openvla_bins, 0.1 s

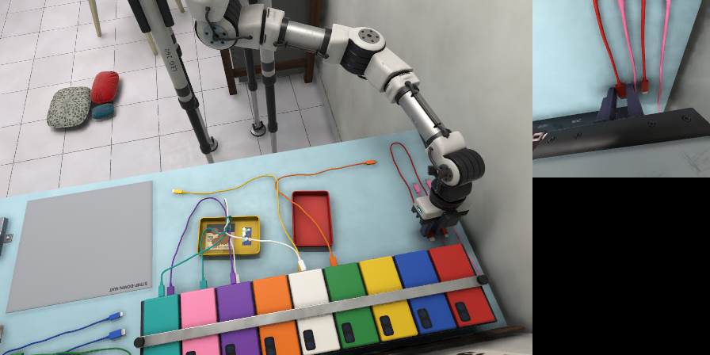R 415 133 782, 11 68 72, 98 -21 5, 18. Base. Camera 795, -5 -44 -90

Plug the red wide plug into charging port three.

128 128 128 128 128 128 0 128 128 128
